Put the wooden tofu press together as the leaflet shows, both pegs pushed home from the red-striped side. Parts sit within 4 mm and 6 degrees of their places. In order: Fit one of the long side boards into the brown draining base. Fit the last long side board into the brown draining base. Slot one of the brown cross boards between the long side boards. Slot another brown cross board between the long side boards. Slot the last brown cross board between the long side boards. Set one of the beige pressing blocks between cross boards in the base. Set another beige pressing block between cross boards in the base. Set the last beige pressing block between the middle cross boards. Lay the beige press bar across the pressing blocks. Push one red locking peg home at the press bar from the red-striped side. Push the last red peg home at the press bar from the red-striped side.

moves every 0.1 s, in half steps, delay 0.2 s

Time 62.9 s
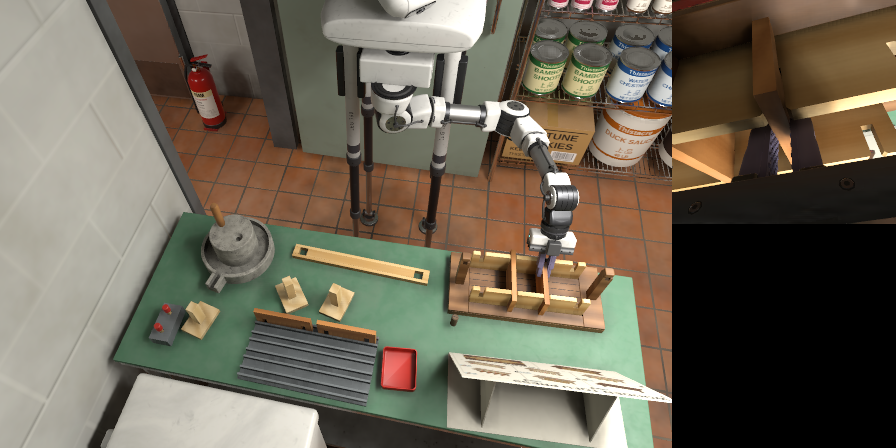C554 R623814424493588452599500485011e613778539

hold
hold
hold
hold
R501478513500500500506
R502454523500502500500
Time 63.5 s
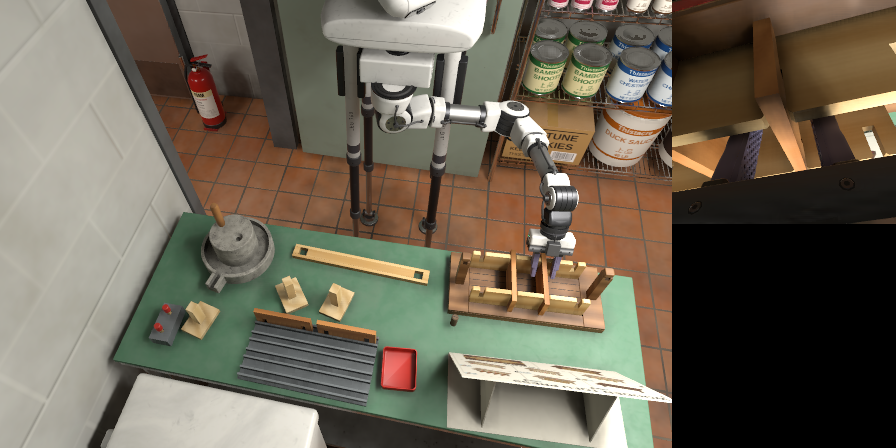C554 R623814424493587452599500485040e613778539

R497432522500508500500e504460512
R487426508500518500500
R457448481503528499500
R427478454503534499500
R410496441500536500500
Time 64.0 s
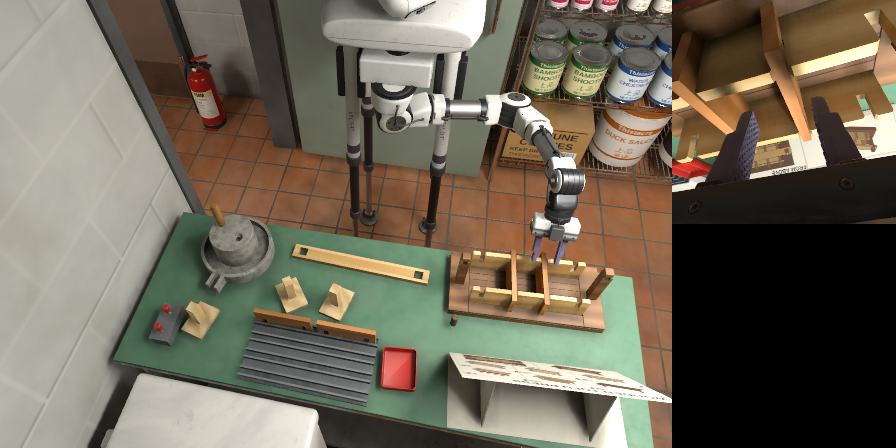C554 R621800428489587453597500477046e614772541

R405502440500538500500e494500429
R404506439500538500500e491498427
R404508439501538498500e486496419
R404508442501536498500e482500421
R401506447500536500500e478502424
